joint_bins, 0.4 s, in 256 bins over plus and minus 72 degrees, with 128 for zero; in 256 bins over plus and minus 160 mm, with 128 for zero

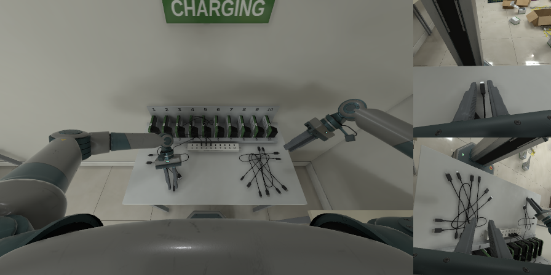R joints 34 73 -47 100 109 -78 14, 457 -399 220, -15 55 -82, 0 83 56, 28. L joints 55 36 -101 91 102 -79 60, 327 181 29, -70 -11 -70, -16 99 0, 25. Torso joints 911. Base. Head 0 56. Camera 127 -2 803, 56 0 -83, 0 -100 0

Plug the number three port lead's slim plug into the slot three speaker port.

128 128 128 128 128 128 128 55 127 127 128 126 128 128 127 49 128 128 128 128 128 128
